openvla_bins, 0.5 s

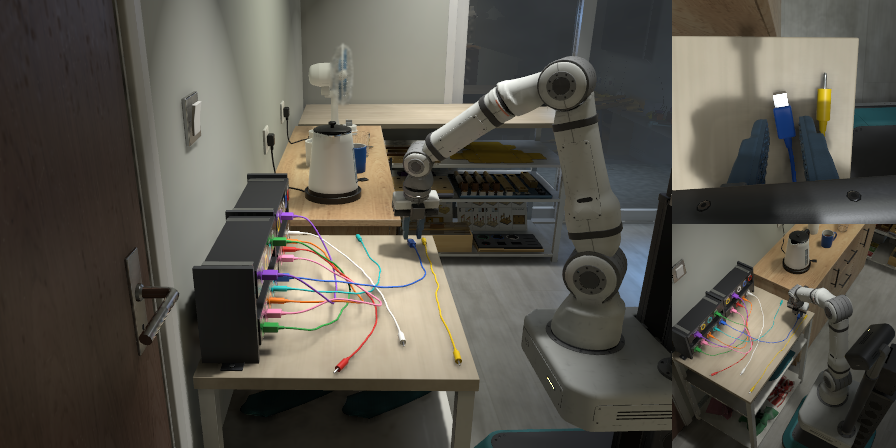R 199 25 1564, -1 81 59, 100 -4 6, 24. Base. Camera 624, -1 -93 -36

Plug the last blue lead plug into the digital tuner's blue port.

128 138 134 127 114 121 55 128 128 128
